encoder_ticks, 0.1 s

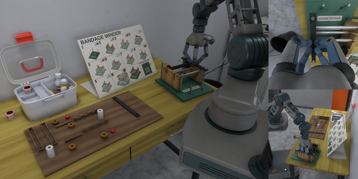R joints 89 -39 33 97 0 51 -65, 326 -482 128, -1 1 -100, 97 26 -1, 18, tips 0 -18 156, 18 0 157, 0 19 156, -17 0 156. Torso joints 582. Base. Camera 32 637 624, 44 -73 -52, -86 -52 0
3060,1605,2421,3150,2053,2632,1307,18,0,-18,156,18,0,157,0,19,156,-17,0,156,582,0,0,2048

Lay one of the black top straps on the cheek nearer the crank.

3060,1605,2420,3150,2053,2632,1307,38,0,-30,158,29,0,157,0,30,157,-29,0,157,582,0,0,2048
